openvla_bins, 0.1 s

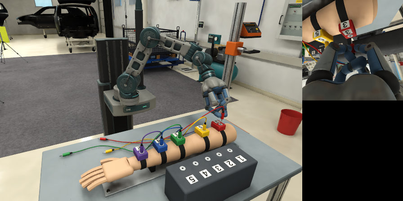R 299 51 776, 23 92 -32, 70 -38 -60, 0, tips 0 -16 156, 19 0 159, 0 -16 128, 24 0 97. Base. Camera 552, 1 -91 -42

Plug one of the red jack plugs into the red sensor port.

128 130 129 127 126 130 0 128 128 128 128 128 128 128 128 128 128 128 128 128 128 128
